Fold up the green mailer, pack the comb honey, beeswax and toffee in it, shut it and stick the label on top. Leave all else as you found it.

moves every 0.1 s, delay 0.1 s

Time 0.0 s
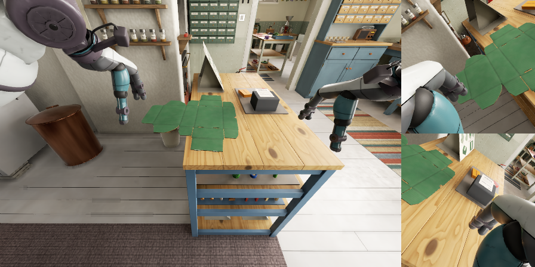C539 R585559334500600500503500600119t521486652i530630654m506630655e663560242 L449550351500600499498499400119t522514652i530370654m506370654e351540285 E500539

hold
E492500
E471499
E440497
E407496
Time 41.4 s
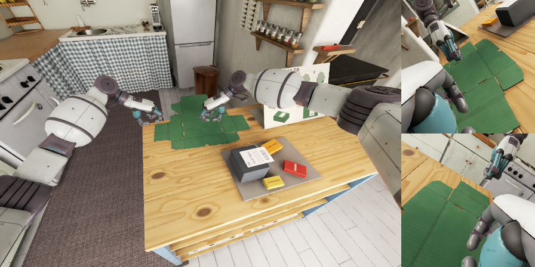C545 R516629407489599499401489492000t525543631i528570633m509554590e613555327 L440624396516599503403516482013t524465633i526418635m509445593e384591287 E487545

hold
hold
R500515500t499498500i499502500 L499522499
R499529500t500497500i500502500 L499541498
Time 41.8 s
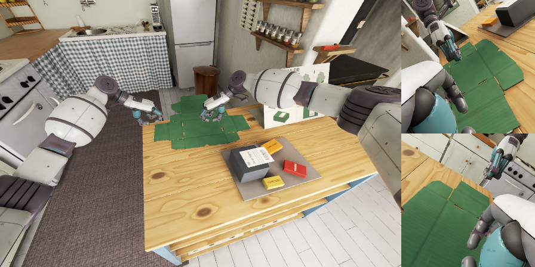C545 R516629407489599499401489492004t525540633i527576635m509554593e613556327 L440624396516599503403516482013t524465633i526418635m509445593e385592286 E487545

R499534500i500502500 L499546498
R499525500i500501500e495509500 L499532500e504508497
R501514499 L499517500
Rt499498503
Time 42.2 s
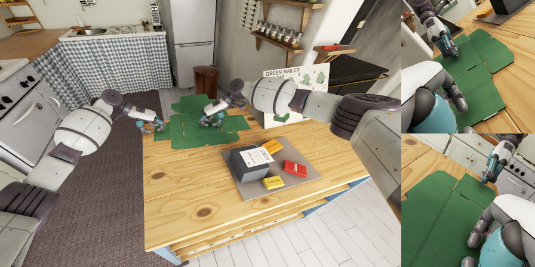C545 R516639408489599499401489492007t525539630i526579635m509554593e610560327 L439640395516599503403516482013t524465633i526418635m509445593e387597285 E487545

R500511499
Rt500497505
L501504501
L505504502t501502502
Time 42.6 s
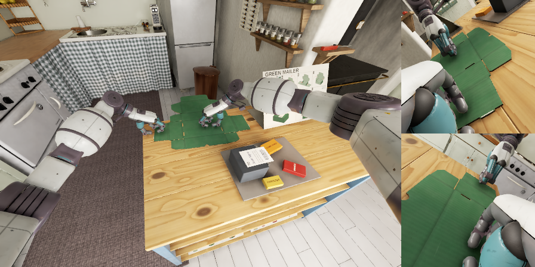C545 R516639408489599499401489492006t524540631i526578635m509554593e610560328 L439640395515599503403516482012t524464632i526418635m509445593e386597285 E487545

Rt500496505 L509503503
Rt501495506 L511503503
L511502503
Rt501494506 L508493502500500499500
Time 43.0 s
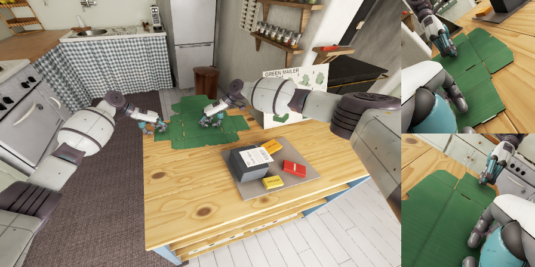C545 R516639408490599499401490492006t524540632i526579635m509554593e610560328 L442640396515599503403515482014t524466633i526418635m509445593e388597286 E487545

L506483502500500498500
L508475503
Rt500494505 L514473504499500500500t501497498
L523474505
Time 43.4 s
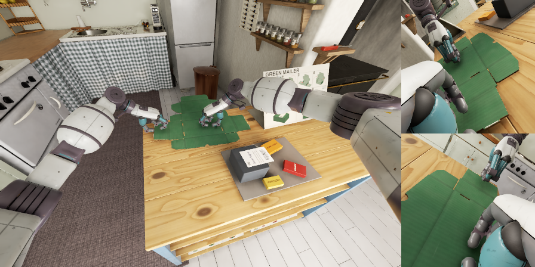C545 R516639408490599499401490492007t525539633i526579635m509554593e611560328 L444632396516599503403517482017t524469636i526418635m509445593e388595288 E487545

Rt500494505 L525478506t501496497
L505492502500501498500t500495498
L480508498501501496500t501495498e489503490
L467521496501500494500t500498500
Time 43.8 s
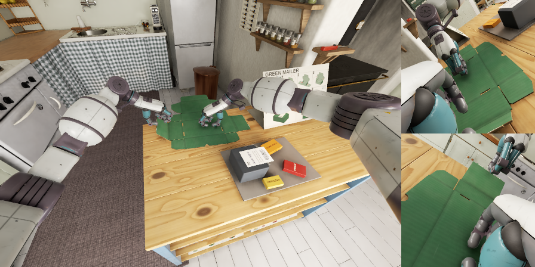C545 R515639408490599499401490492006t524540633i526579635m509554593e610560328 L448626397517599503403517482013t525465633i526418635m509445593e387594288 E487545

Rt500491506 L472527497501499493500t500501500
Rt500491506 L486531499501500494500
L495528501501500495500
L500518502
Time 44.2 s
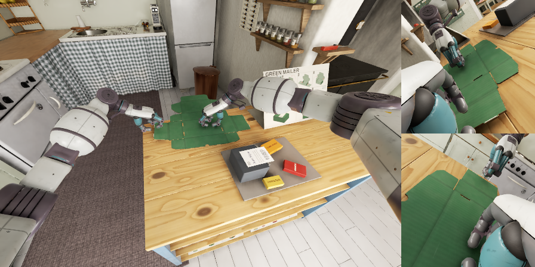C545 R516638408490599499401490492008t524538633i526579635m509554593e611560328 L439636395526597505405526483013t525465633i526418635m509445593e387599284 E487545

L500507502
hold
Rt500491505
Lt499500501
hold
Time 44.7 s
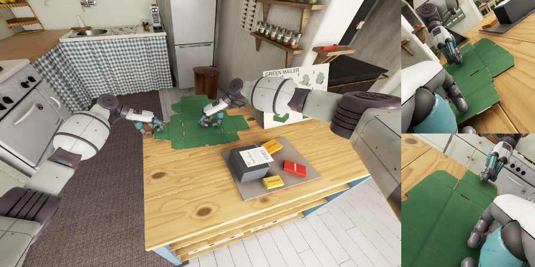C545 R515638408490599499401490492008t524538633i526579635m509554593e610560328 L439638395527596505405527482013t524465633i526418635m509445593e387600283 E487545

L500503503
L500504504
hold
hold
L510504504
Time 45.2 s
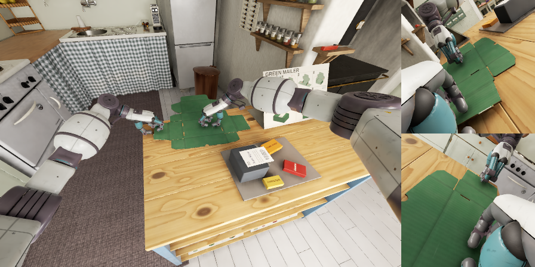C545 R515638408490599499401490492008t524538633i526579635m509554593e610560328 L439639396527596505405527482013t524465633i526418635m509445593e387599284 E487545

L520502506
L522492506499500502500
Rt500492505 L517479505498500505500
L520471506499500507500
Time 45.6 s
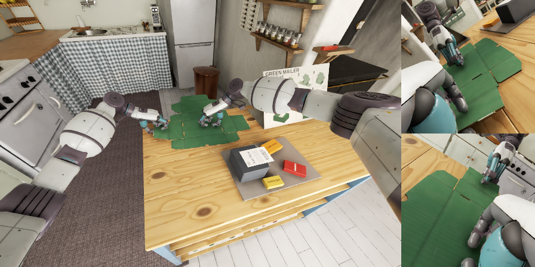C545 R515638408490600499401490492008t524538633i526579635m509554593e610560328 L446635397523597504405524482014t524466634i526418635m509445593e390598287 E487545

L527473506499500507500e504483515
Rt499492505 L532480507499500505500t501499499e508487515
L533484508499500503500e512490515
L531478506
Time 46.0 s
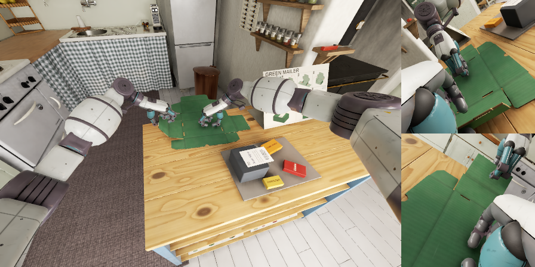C545 R515638408490599499401490492008t524538633i526579635m509554593e610560328 L458625399515599503403516482014t524466633i526418635m509445593e393593293 E487545

Rt500492504 L528467506
L529469507
L533478508
L536489508t500498499
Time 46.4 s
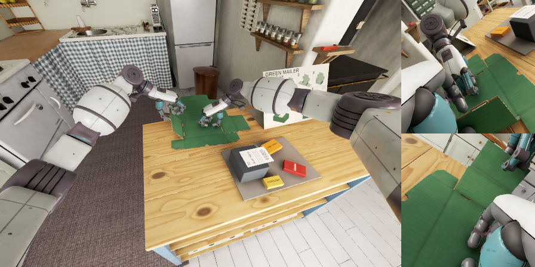C545 R515639408490600499401490492008t524538632i526579635m509554593e610560328 L471613401515599503403516482014t524466633i526418635m509445593e399588299 E487545

Rt500493504 L530497507499500501500
L502506502498500507500
Rt500494503 L473515497497500512500m500501499
Rt500493504 L457526495497500516500t500497500e480490495
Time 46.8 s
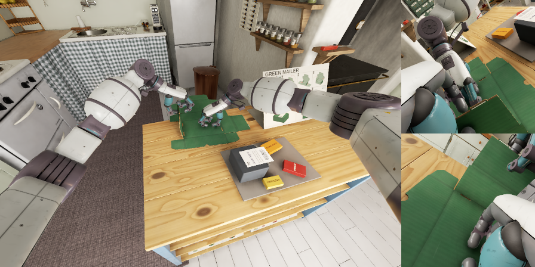C545 R515639408490599499401490492008t524538632i526579635m509554593e610560328 L475612402508600501402508482014t524466633i526418635m509445593e402586302 E487545

L458534495496500518500e484491496
Rt500493503i500499500 L467535496496500519500e493492500
Rt501500501i501496498m500500498 L478533498496500519500t500501500e501492504
Rt501504500i501493497m500499496 L489528500496500519500
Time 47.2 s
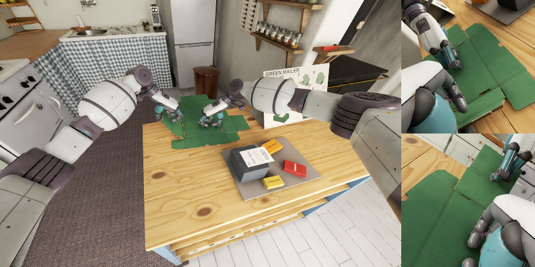C545 R515639408490599499401490492008t524537631i526577635m509554593e610560328 L457627399480598496404479482011t524463633i526418635m509446592e397582301 E487545

Rt501507499i501491496 L498523501496500519500
Ri501495498m500500496 L504520502496500519500t500501501
Rt500497505i499507503m500500503 L508519503496500519500
Rt500495505m500500503 L513514503497500516500
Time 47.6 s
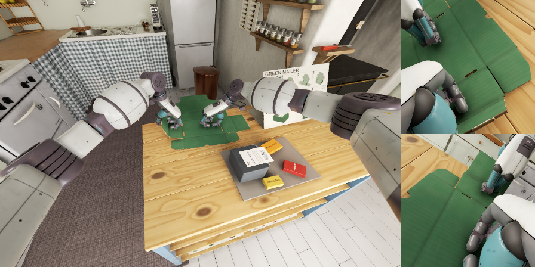C545 R516639408490599499401490492000t524542629i528570631m509554588e610560328 L456634399457590492411457483013t524466633i526419634m509446592e402579305 E487545

Rt500494506m500500503 L519508504498500512500i499497502
Rt500494506m500501502 L523507505498500509500
Ri499502501m500501501 L524506505498500507500t500498498i498492503
Rt501495506 L517505504t500497498i498491504
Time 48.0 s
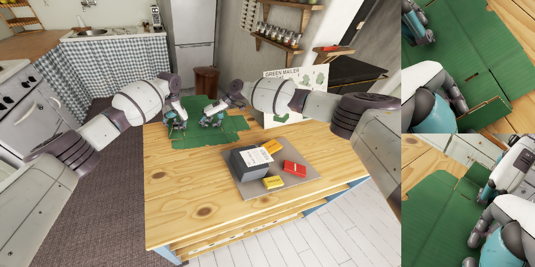C545 R516639408490599499401490492007t524539631i526579635m509554593e611560328 L462635400444582489419443484012t524467635i527424633m509446592e413576311 E487545

Ri499500500 Lt500497497i498490504
Ri500499500 Lt500495496i498490503m500501500
Li498490503
Rt501495505 Lt500494496i498490503
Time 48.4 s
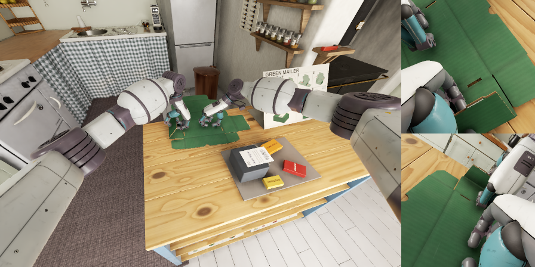C545 R516638408490599500401490492008t524538633i526579635m509554593e611560329 L464635400443581489420442485015t524468635i526421635m509445593e417575313 E487545

Lt500494495i498490503m500501501
Rt501494505 L501505501500500499500t500493495
L490497499501500492500t500493494i498490502m500502501
Rt501493505 L480487497502500486500
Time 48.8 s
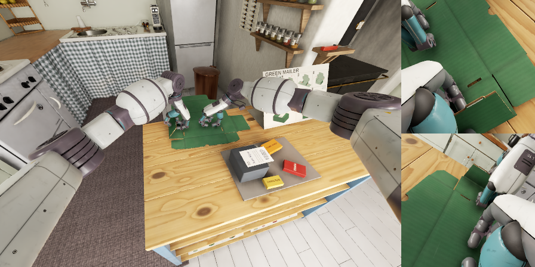C545 R515638408490599499401490492006t524539633i526579635m509554593e610560328 L462634400447584490417446485017t524466633i525413637m509445593e412576311 E487545

L478477497503500483500t500494496i500499500
L482470498504500482500i501506498e464501482
Rt500492505 L487467499504499481500t500501502i501507498m500499500
Rt500492505 L490467500503499481500t500504503
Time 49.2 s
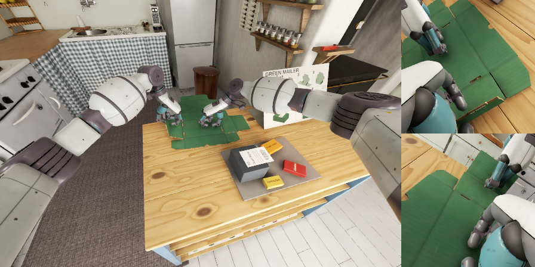C545 R516638408490599499401490492007t524539633i526579635m509554593e610560328 L456622398470595495407469482010t524461630i525416636m509447594e398578304 E487545

Rt500491505 L492474500503500481500t500504503i500503499
R502508499 L490481500503500481500t500503502
R503490500 L489488500503500481500i500501500
R504477501t501491505 L489491500503500481500
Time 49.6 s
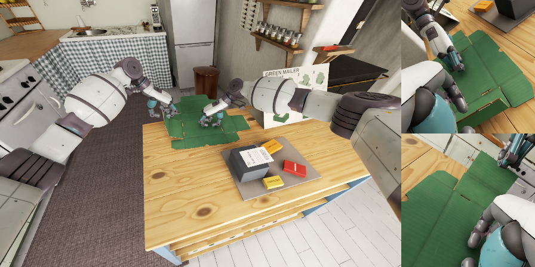C545 R515638408490599499401490492008t524538634i526579635m509554593e611560328 L453614398493600499402492482013t524465633i526418635m509446593e392580299 E487545

R503478502t500498501 L489494499503500482500
Rt500505497e502495499 L488494498504500482500
Rt500507496 L488496498504500481500
L489498499503500483500
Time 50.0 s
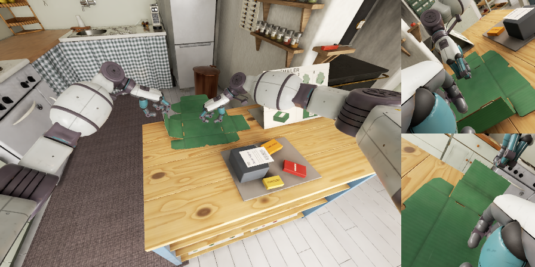C545 R516631408489599499401489492012t524534636i526579635m509554593e612557327 L450611397518598504403519482013t524465633i526418635m509446593e387587292 E487545

Rt500503498 L493500499502500490500
hold
hold
hold
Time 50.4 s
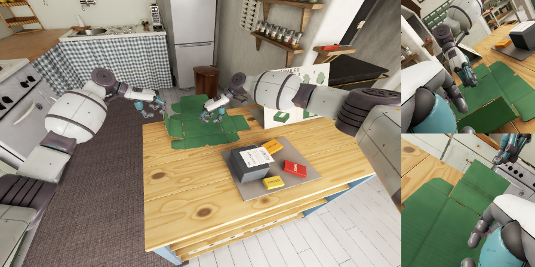C545 R516631408489599499401489492008t525538633i526579635m509554593e612557327 L448610397530595506406531483013t524465633i526418635m509446593e386592288 E487545

hold
hold
R499501500 L500500499
L500499499
hold
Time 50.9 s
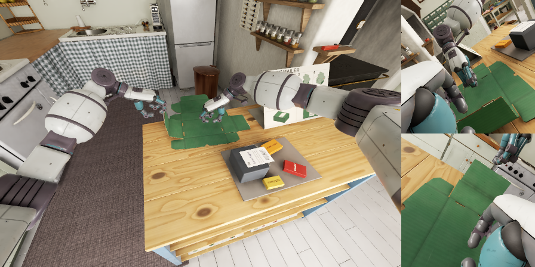C545 R516632408489599499401489492008t525538633i526579635m509554593e612557327 L448610397530595506406531483013t524465633i526418635m509446593e386592288 E487545

R500501500
hold
hold
L506498499499500504500
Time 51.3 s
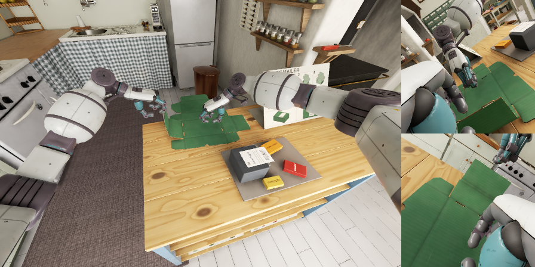C545 R516632408489599499401489492008t525538633i526579635m509554593e612557327 L448610397530595506406531483013t524465633i526418635m509446593e386592288 E487545

L515495497498501510500e499486509
L521500496497501514500
L521513497497501513500
L516525499498501508500
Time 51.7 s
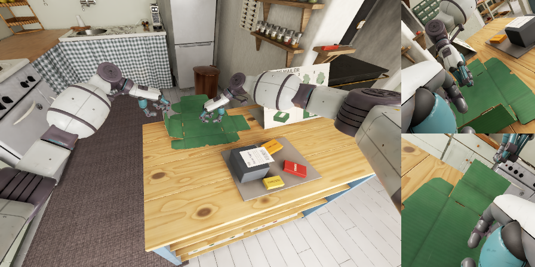C545 R516632408489599499401489492008t525538633i526579635m509554593e612557327 L454610395516599503403516483013t524465633i526418635m509446593e388587292 E487545

L508530501499500504500
L503524500
L501512499
hold
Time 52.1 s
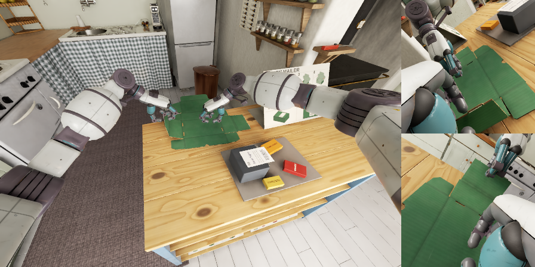C545 R516632408489599499401489492008t525538633i526579635m509554593e612557327 L457620395510599501402511483013t524465633i526418635m509446593e390590292 E487545

hold
hold
hold
Lt500498500i500502500
Lt500495500i500505500
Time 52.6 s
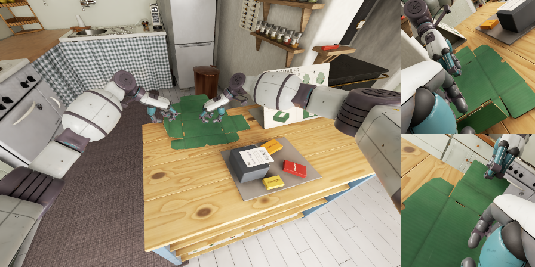C545 R516632408489599499401489492008t525538633i526579635m509554593e612557327 L457620395511599501402511483013t524465633i526418635m509446593e390590291 E487545

hold
Li501505500
Li501505500
Li501505500
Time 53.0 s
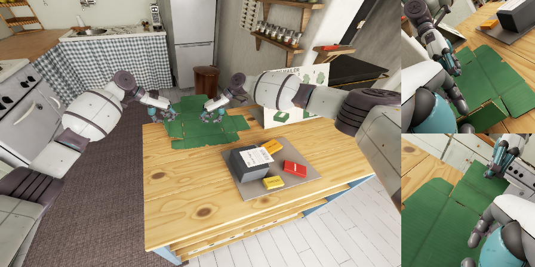C545 R516632408489599499401489492008t525538633i526579635m509554593e612557327 L457620395511599502402511483005t524460633i527424635m509446593e390590292 E487545

Lt500498500i500505500
Lt500497500i500505500
Lt500496500i500505500
Lt500496500i501505500
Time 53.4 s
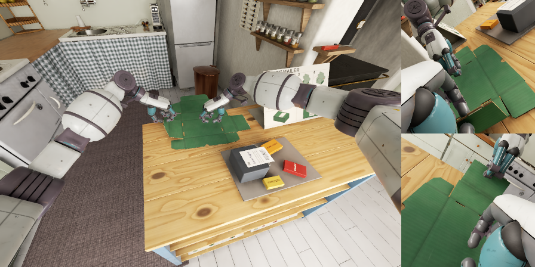C545 R516632408489599499401489492008t525538633i526579635m509554593e612557327 L457620395511599501402511483000t524458633i527430636m509446593e390590292 E487545

Lt500496500
Lt500499499i500502499m500500499
R498500501 L499501500t501493496i501506495m500500496
R488500505 L494501497t502486492i502512491
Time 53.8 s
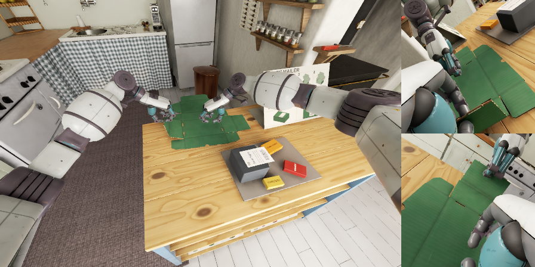C545 R516632408489599499401489492008t525538633i526579635m509554593e612557327 L457620395511599502402511483000t524456633i528434635m509446593e390590291 E487545

R477499509500501500500 L488500494t503482491i504515490m500500496
R472499511e476498512 L480500490500501499500t502484491m500500496
R472498511 L474501486t502483491i501516490m500500496
R473498512 L470501484500501500500m500500496
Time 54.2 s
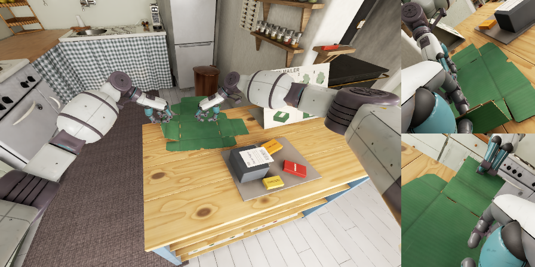C545 R507631412489599498401489493008t525538633i526578635m509554593e603557332 L451621392511599502402511484000t523453632i528435634m509445587e384591287 E487545

R473499511501501500500 L470500483m500500496
R473499512 L471500484i504517489m500500496
R472499511 L474500485499501500500
R472498511e471498509 L479501489m500500496e486497489
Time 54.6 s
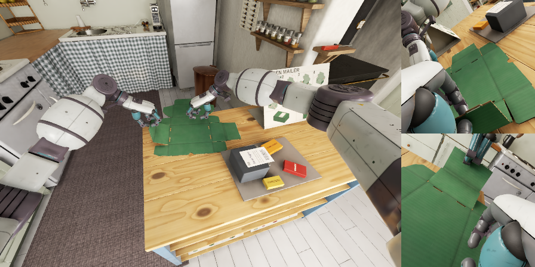C545 R497631416489599499401489494008t525538633i526579635m509554593e594558335 L440620386511599502402511484000t523453632i528435635m509445583e378592281 E487545

R475499510500501500500e474497508 L486501492500501500500
R485499507 L492500496
hold
hold
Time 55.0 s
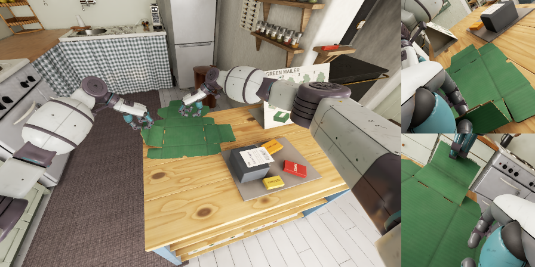C545 R488630420489599498401489495008t525538633i526579635m509554593e584558339 L433621383511599502402512485000t523453632i528435635m509445579e374591277 E487545

hold
hold
hold
L502501500500500500500
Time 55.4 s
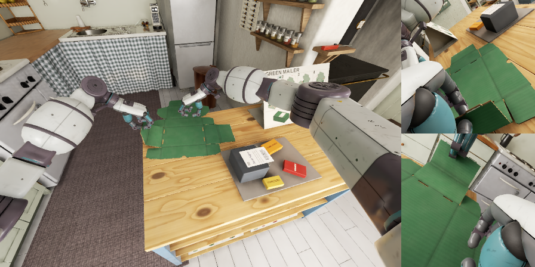C545 R488630420489599499401489495008t525538633i526579635m509554593e584558339 L433620383511599501402511485000t523453632i528435635m509445579e374591278 E487545

L504500500500498500500
L505500500500497500500
L505500500500498500500
L504501500500499500500
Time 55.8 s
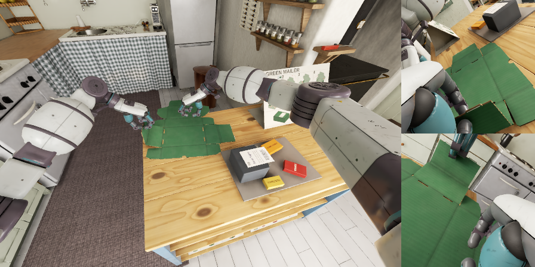C545 R488630420489599499401489495008t525538633i526578635m509554593e584558338 L434620383511599502402511482000t523453632i528435635m509445579e374592277 E487545

hold
hold
L501500500
hold
Le494492500
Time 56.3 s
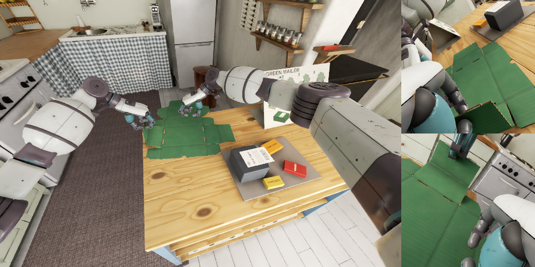C545 R488630420489599499401489495008t525538633i526579635m509554593e584558338 L435620383511599502402511481000t523453632i528435635m509445579e374592277 E487545

Le488483499
Le485478499
Le486478500
Le488479500
